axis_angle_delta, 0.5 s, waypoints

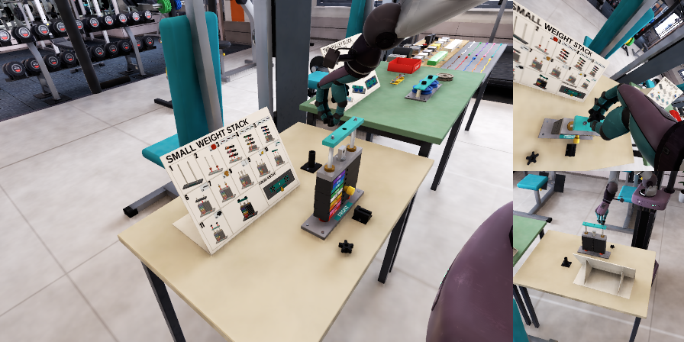R 529 -184 341, -3 -3 -100, 98 -18 -2, 14, tips 14 30 124, 23 60 124, 5 58 125, -11 43 56, -22 42 51. Base. Camera 127 374 640, 65 -51 -56, -64 -76 -5

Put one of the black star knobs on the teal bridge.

position: -0.5 0.0 -0.5; rotation: 0.52 -0.84 -0.16 3.1; gripper: 0.0; thumb: -0.3 2.4 -0.9; index: -0.1 -0.2 -0.1; middle: 0.0 -2.2 -1.3; ring: 0.0 -0.1 0.0; little: 0.0 0.0 0.0
base: 0.0 0.0 0.0
